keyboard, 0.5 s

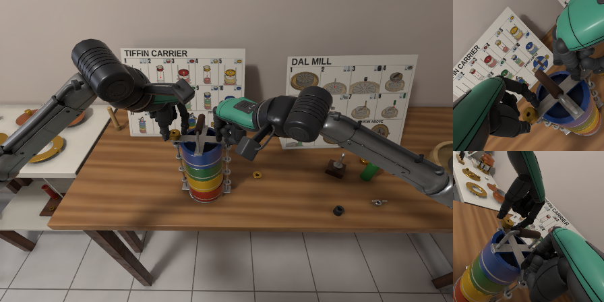R -12 331 363, -26 93 25, -66 -36 66, 0, tips 21 44 80, 17 51 125, 6 44 74, -10 40 66, -22 38 60. L -119 324 371, 0 100 1, -25 1 -97, 2, tips -1 -36 124, 31 -63 125, 6 -43 70, -9 -41 62, -22 -40 56. Base. Head 0 42. Camera 543, 0 72 70, 100 0 0

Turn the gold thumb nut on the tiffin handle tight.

L> z11 thumb 19 7 0 index -18 -5 0
